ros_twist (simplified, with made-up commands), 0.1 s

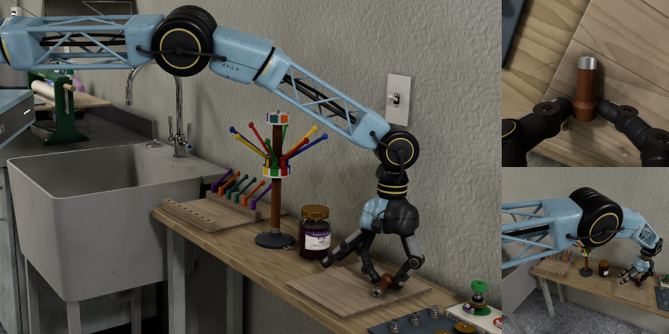R 963 -136 36, 0 -1 -100, -82 58 0, 27, tips 0 -27 176, 30 125 157, 0 23 178, -30 122 160. Camera 579 -1423 612, 7 96 -25, 100 -7 1

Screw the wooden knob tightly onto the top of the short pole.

twist: {linear: {x: 0.000, y: 0.000, z: 0.000}, angular: {x: 0.00, y: 0.00, z: 0.00}}
gripper: {position: 0.010}
thumb: {thumb_x: 0.000, thumb_y: 0.018, thumb_z: 0.000}
index: {index_x: 0.000, index_y: 0.000, index_z: 0.000}
middle: {middle_x: 0.000, middle_y: -0.014, middle_z: 0.001}
ring: {ring_x: 0.000, ring_y: 0.000, ring_z: 0.000}
